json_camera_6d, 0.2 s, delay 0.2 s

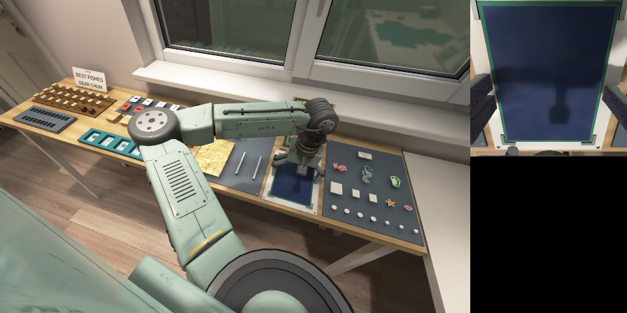R 196 65 645, 0 64 77, 94 25 -21, 120. Base. Camera 549, 0 -64 -77
{"arm": {"position": [0.196, 0.065, 0.645], "rotation": [0.328, -0.729, 0.601, 0.945, 0.252, -0.210], "gripper": 0.120}, "base": [0.000, 0.000, 0.000]}

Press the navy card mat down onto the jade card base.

{"arm": {"position": [0.196, 0.060, 0.639], "rotation": [0.329, -0.729, 0.601, 0.944, 0.253, -0.211], "gripper": 0.120}, "base": [0.000, 0.000, 0.000]}
